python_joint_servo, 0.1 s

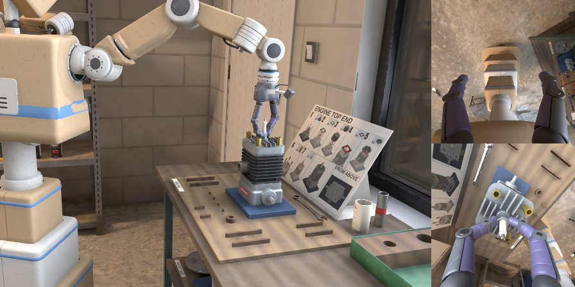R joints -8 130 -97 67 30 60 -32, 44 -771 238, 0 0 -100, -81 58 0, 15, tips 0 -16 146, 0 15 146. L joints 117 -14 -91 91 -82 25 -73, 282 -30 212, 0 0 -100, 0 -100 0, 126, tips 0 75 146, 0 -74 147. Torso joints 494. Base. Camera -1159 -833 529, 95 16 -27, 18 -98 4
right.servo_j([-0.134, 2.270, -1.688, 1.174, 0.520, 1.047, -0.562])
right.gripper.move(0.015)
right.move_thumb(0.000, -0.016, 0.146)
right.move_index(0.000, 0.015, 0.146)
left.servo_j([2.041, -0.249, -1.586, 1.587, -1.429, 0.431, -1.277])
left.gripper.move(0.126)
left.move_thumb(0.000, 0.075, 0.146)
left.move_index(0.000, -0.074, 0.147)
torso.move(0.494)
base.move(0.000, 0.000, 0.000)

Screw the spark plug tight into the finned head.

right.servo_j([-0.087, 2.293, -1.615, 1.212, 0.303, 1.060, -0.211])
right.gripper.move(0.000)
right.move_thumb(0.000, 0.002, 0.137)
right.move_index(0.000, -0.012, 0.133)
